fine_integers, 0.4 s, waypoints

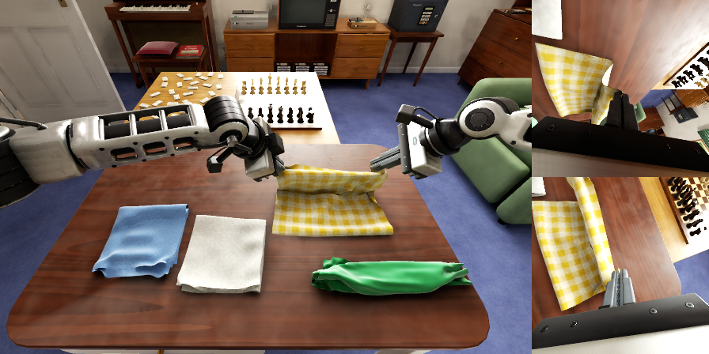R 529 -255 902, 38 43 -82, 92 -14 35, 2. L 524 -29 902, 40 -44 -81, 92 14 37, 2. Base. Head 0 46. Camera 121 0 1278, 70 0 -72, 0 -100 0
52853,-25537,90178,-21372,-20251,-9241,178,52408,-2887,90248,17322,18189,-603,178,0,0,0,2,7967

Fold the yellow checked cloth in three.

48812,-25912,89331,-19819,-21840,-9920,413,48426,-2599,89318,18366,16815,-362,367,-9,0,1,2,7963
